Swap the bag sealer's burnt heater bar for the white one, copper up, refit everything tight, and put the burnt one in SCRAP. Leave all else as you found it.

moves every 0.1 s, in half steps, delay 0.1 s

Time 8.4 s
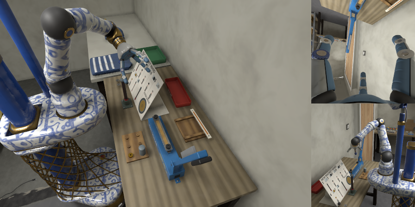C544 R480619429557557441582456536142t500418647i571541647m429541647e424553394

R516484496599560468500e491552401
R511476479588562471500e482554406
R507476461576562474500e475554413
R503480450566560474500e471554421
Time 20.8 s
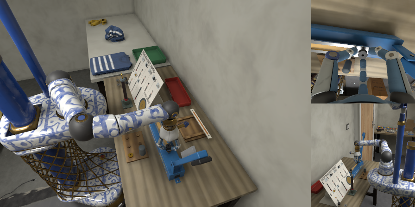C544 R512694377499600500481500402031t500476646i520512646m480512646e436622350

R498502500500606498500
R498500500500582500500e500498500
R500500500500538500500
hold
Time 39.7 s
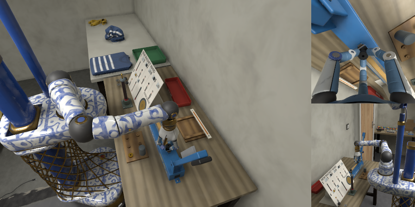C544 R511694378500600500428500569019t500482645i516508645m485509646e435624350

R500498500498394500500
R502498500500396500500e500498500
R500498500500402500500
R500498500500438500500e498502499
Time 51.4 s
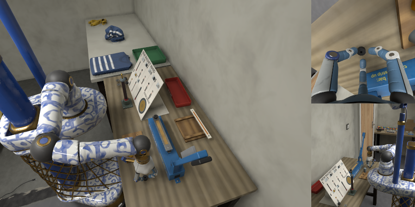C544 R483712351500600500567500574031t500476646i520511645m480511646e405632337

R531438569500542500500e537472508
R530440583500546500500e546472512
R528446594500550500500t500499500i501500500e553476516
R523460604502550500500
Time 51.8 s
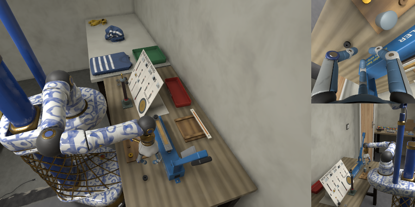C544 R489698365500600499586500550032t500476646i521512646m479512647e413626339

R514476612502550500500e557490523
R511482615502550500500e558492527
R509482615502550500500e561492531
R508480611502548500500e565492538
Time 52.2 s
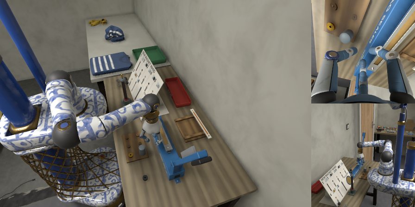C544 R493691389500600499599500514033t500475646i521512646m479512647e426622344

R511482606501546498500e561492539
R509486597502542500500e557494542
R507486583502536500500e548494538
R506490570502530500500e541496535
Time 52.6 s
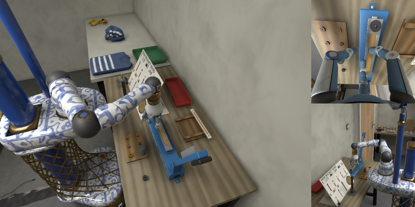C544 R495687413500600499598500479033t500475646i521512646m479512647e440620353

R506494558502526500500e534498531
R504502542500520500500e527502527
R503510528500512500500
R501508514502506500500
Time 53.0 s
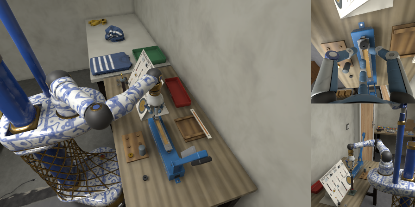C544 R496686426499600499592500460033t500475646i521512646m479512647e448620361

hold
hold
R500508500
R498518500
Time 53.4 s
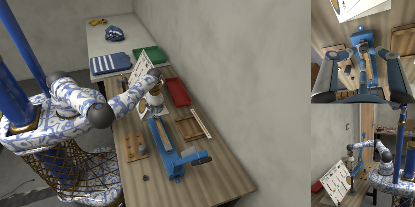C544 R496687428500600500591500458033t500475646i521512646m479512647e449620362

R498524500
R500522500
R500518500
R500516500
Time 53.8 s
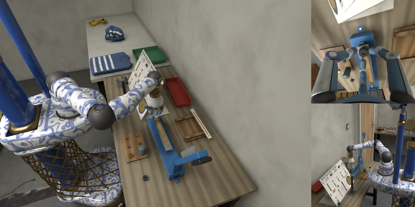C544 R496692428499600500591501458033t500475646i521512646m479512647e449622362

R500512500e500514498
R500508500
R500506500
hold
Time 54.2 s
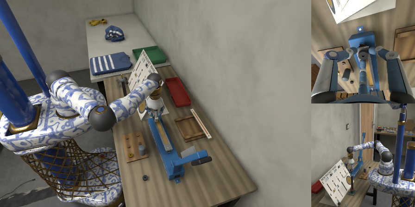C544 R496695428500600500591500458033t500475646i521512646m479512646e449624362

hold
R500502500t500504500i496498500m503499500
R498500500500498500500
R499500502500496500500t500504500i496498500
R500500502500494500500t500504500i499500500m499501500
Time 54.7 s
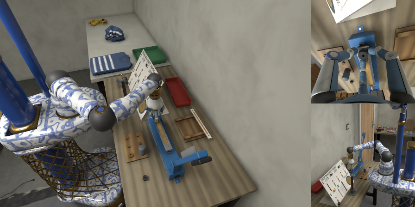C544 R496695428500600499591500458028t500478646i519511647m481511646e449624362

R500500500500486500500t500499500m499500500
R500500500502472500500t500509496i487492494m511494495
R500500500500442500500t500519491i476485485m523487487e500502500
R500500498500414500500t500526485i468479476m530483479
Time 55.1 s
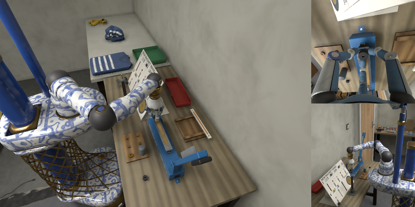C544 R496695428500600500595500470027t500479646i518513647m482510645e449624362

R500500500500402502500e500500500
R498498500499398502500i472475477e503502503
R497498503498398500500t500523487i478473479
R497496505500398500500t500523487i490478488e500500498
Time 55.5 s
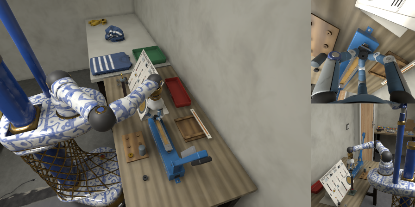C544 R496695427500600500592500539017t500482645i501516641m486505643e449624362

R497496503500398500500t500523487i496478492
R499496504500396498500i499481494m528494483e500498500
R504494507501394498500i505482498m526497485
R510494508501394498500t500523487i504490500m516506494e503496503
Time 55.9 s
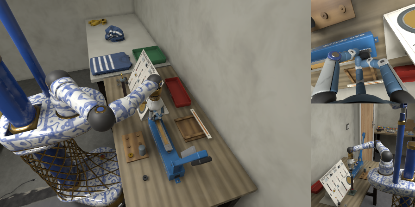C544 R494695427498600500540501592013t500481645i489505631m493489636e449624361

R518496508501394496500t500523487i503493500m514507495e506498507
R525496509501394496500t500522487i503494500m512508497e505500505
R507504503500504500500t500504499i521507514m490517512 B500500500
R510504506500526500500t500504499i520506513m490517511e500500500
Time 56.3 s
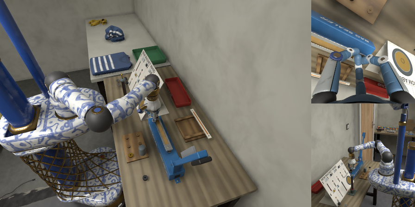C544 R491695425496600499465500594010t500482646i492503633m495489635e448624361

Ri520506513m490515511
Rt500502499i522508513m488517511
Rt500501500i525510514m485520512
Ri528511515m483523512
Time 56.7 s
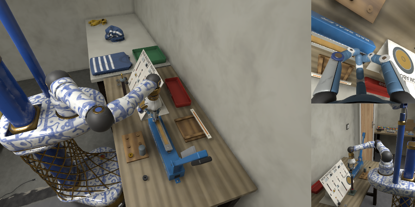C544 R492694426496600499476500597006t500483647i498505636m494492638e448623360

Rt500502499i531511516m481525513
Ri536510516m478528513
R502512508t500498499i542511515m474531512
R500508508t500492499i551515513m466536510
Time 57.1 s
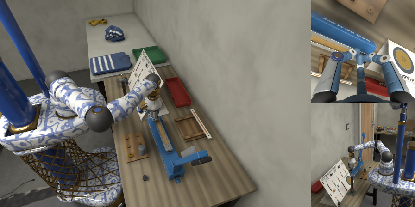C544 R492694425496600499476500597005t500483647i499507638m494494640e447623360

R503504512500500500500t500493500i554515513m463540509
R508496515501500496500t500495500i516505501m461543508
R515488521i485495496m459545507
R525482527503498493500i476493496m458544507
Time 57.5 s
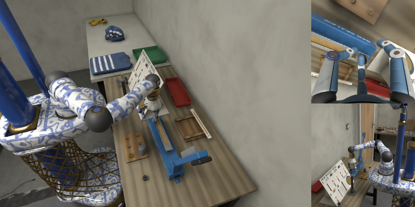C544 R492693424497600499476501597038t500476646i546520651m493501640e447622360

R523494517501514496500i483494496m473523502
R512492505501552498500i491497498m512486500e506498507
R502496500501584498500m522474499e500500502
R500498500500594498500m522476498e500502500
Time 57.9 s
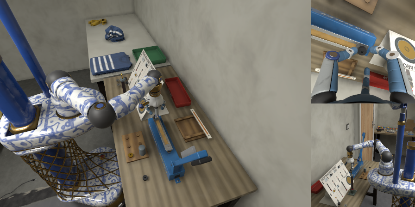C544 R496691429500600500493500600056t500476646i523513647m457538648e449621362

R500498500500594500500m512486498
R500500500502594500500e500498500
R500502500502594500500
R500500500500594500500e500496500
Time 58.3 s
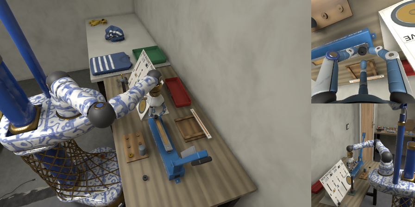C544 R496690428500600500561500579034t500476646i521512647m478514647e449620362

R500500500500594500500e500500500
R500500500502594500500m500499500
R500500500501594498500e497498497
R500500500500594498500
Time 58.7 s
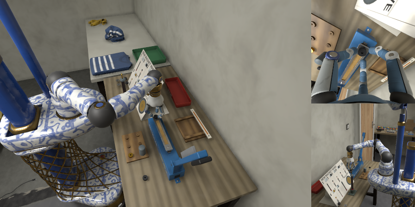C544 R496691428500600500598500519033t500476646i521512647m479513647e449619362

R500500500500578500500e500498500
R500498500500542500500
hold
hold
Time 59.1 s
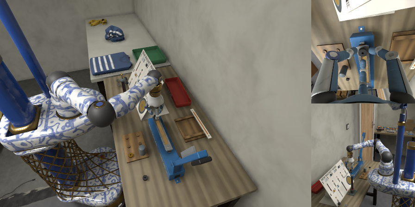C544 R496691428500600500594500466033t500476646i521512647m478512647e449619363

R498508499
R497516495
R499516496
R500512500
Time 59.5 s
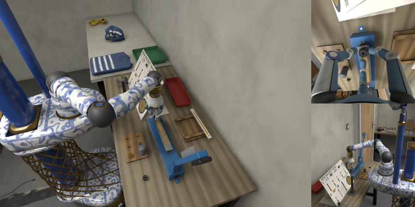C544 R496692428500600499594500465033t500476646i521512647m478512647e449620362

R500508500
R500504500
hold
hold
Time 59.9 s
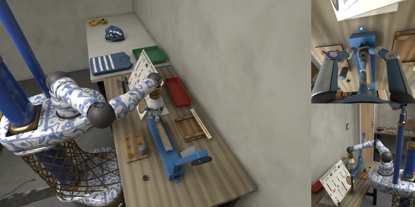C544 R496694428500600499594500465033t500476646i521512647m478512647e449620362

Rt500502500i497498500m503499500
Rt500504500i495497500m505498500
Rt500504500m505497500
Rt500504500i496498500m505497500
Rt500501500i498499499m502499499
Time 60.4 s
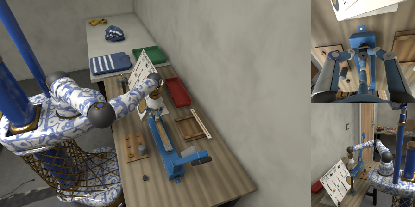C544 R496694428500600499594500465024t500480646i517510647m483510647e449620362

Rt500504498i492496496m507496496
Rt500509495i486492492m513492492
Rt500513494i482490490m517490490
Rt500511495
hold
hold
Rt500509496i486492493m514492493
Rt500506497i489494494m511494494
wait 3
Rt500510496i485492492m515492492
Rt500518491i475486483m525486484
R498498500500498500500t500525485i467482474m532482475
R498498500500486500500e500504500
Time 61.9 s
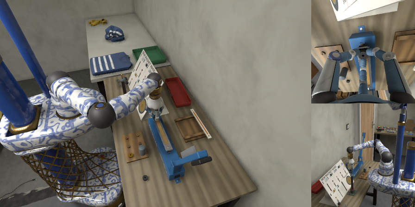C544 R496694428500600499594500465019t500483645i515508646m485509646e449620362

R500498500500474500500
R500498500500468500500t500523487i469481475
R500498498500468502500e500500500
R500498498500468502500t500523486m533484475
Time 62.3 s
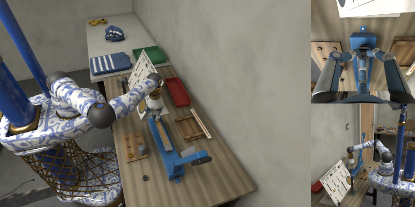C544 R496694428500600500598500482018t500483645i513510645m484507645e449621362

R500498500500468500500t500525484i468478472m535483472e500502500
R498498500500468500500t500528481i465477467m538482467
R498498499500470500500t500530479i464476464m540481464
R500498498500480500500t500530479i463476463m541480463
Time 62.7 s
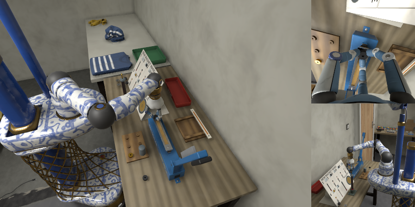C544 R496694428500600500600500506018t500483645i513509645m484507645e449621362

Rt500531479i462475462m541479462
Rt500532477i461475459m542478459
hold
Rt500525484i468479472m535483472
R500496500500502500500t500509496i487492493m514493493
R500494500500506500500t500499500i500500501m500500501e500502500
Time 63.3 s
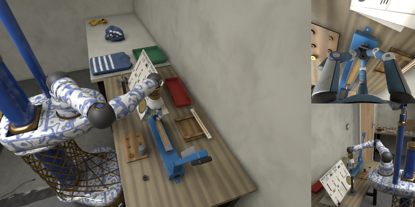C544 R496694428500600500599500515017t500484644i514509645m485508645e449621362

R500494500500512500500t500499500i501501500m499500500e500502500
R500496500500520500500t500499499i501501499m499501499
R498498500500538500500t500499499i501501499m499501499e500498500
R498500500500556500500
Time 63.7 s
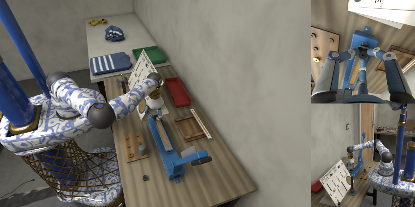C544 R496694428500600500600500505023t500481645i516510646m483509646e449621362

R500502500500562500500t500499500e500504498
R500502500500558500500
R500502500500536500500t500501500
hold
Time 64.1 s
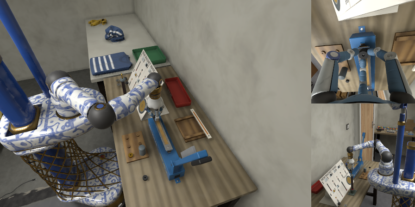C544 R496694428499600500593501462025t500480644i517511646m482510646e449621362

hold
hold
Rt500500502i498497501m503499501
R500500500500498500500
R500500500500496500500t500501502
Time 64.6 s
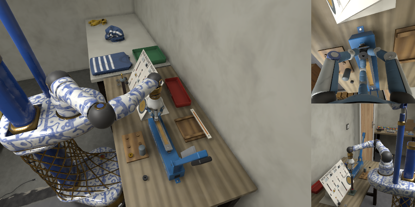C544 R496694428499600500591501458024t500481645i517511646m482510646e449621362

R500500500500494500500t500501500i497498499m503498499
R500500500500486500500t500506497i490494494m510495495
R500500500500472500500t500511494i484491490m516491490e500506500
R498500500500442500500t500511494i483490490m517491490
